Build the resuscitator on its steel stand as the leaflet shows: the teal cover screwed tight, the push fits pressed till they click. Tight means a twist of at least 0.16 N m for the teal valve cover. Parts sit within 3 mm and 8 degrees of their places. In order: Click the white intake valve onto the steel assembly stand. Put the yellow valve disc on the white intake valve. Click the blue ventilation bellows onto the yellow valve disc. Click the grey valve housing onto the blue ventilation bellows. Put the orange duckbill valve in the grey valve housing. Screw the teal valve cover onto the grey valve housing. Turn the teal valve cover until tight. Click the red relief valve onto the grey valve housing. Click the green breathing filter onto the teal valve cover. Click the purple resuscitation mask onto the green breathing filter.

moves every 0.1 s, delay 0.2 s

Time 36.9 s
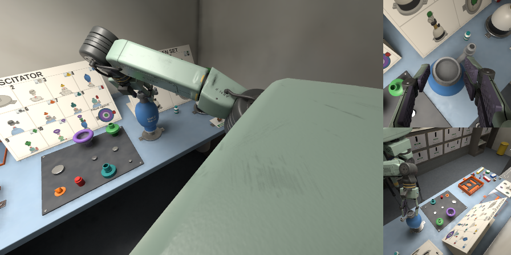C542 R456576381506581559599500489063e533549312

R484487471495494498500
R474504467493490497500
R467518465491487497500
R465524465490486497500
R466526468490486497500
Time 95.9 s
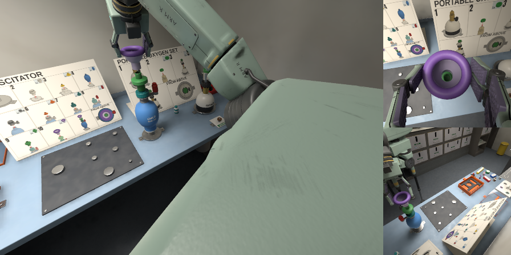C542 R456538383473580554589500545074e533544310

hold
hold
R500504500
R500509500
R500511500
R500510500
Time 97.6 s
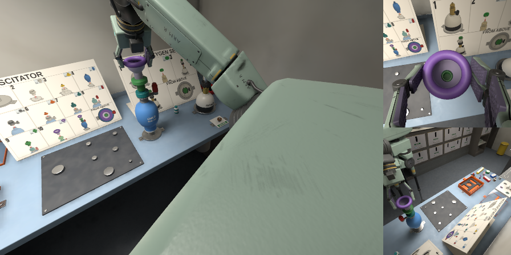C542 R456546383473580554589500545074e536549310

hold
R500509502
R500505501
R500502501
R500499500
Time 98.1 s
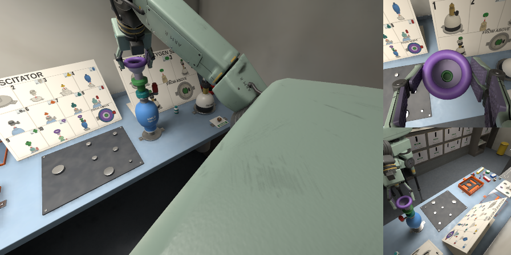C542 R456547383473579555590500544073e536550311

R500498500
hold
hold
R500499500500499499521
hold
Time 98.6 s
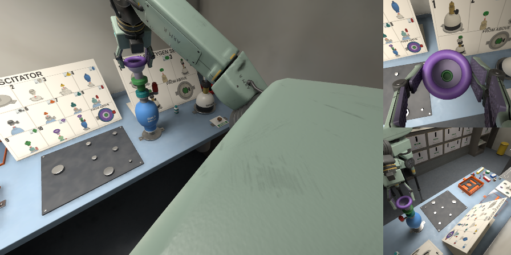C542 R456547383473580554590500544073e536549310

R502494496
R505488490
R510483481
R513481473e512495489
R518481464e516496486
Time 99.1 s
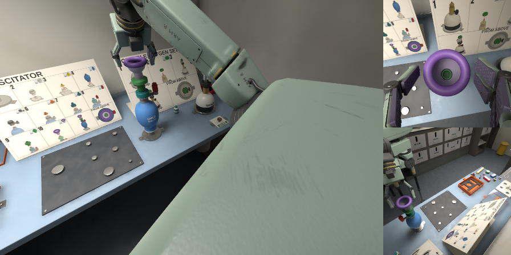C542 R457543380474580554590500545094e537547308

R519484461
R519486461
R516489466
R512492475
R508495484
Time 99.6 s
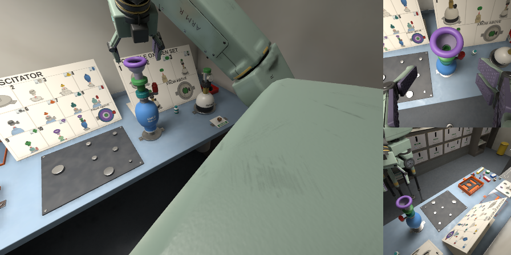C542 R466535362473580554590499545094e546545300

R504498492
R501500497
hold
R500500500
hold
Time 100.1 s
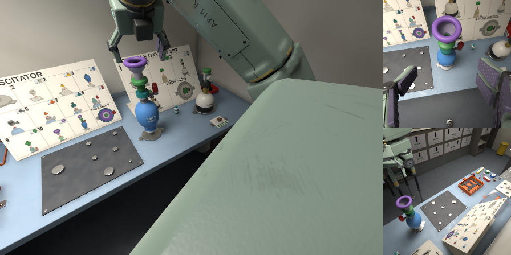C542 R469533356474580554590500545094e548545298

hold
hold
hold
hold
hold
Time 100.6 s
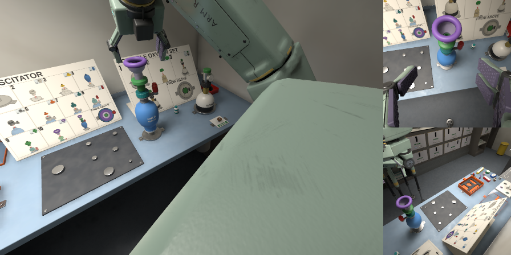C542 R470533356474580554589500545094e548545298

hold
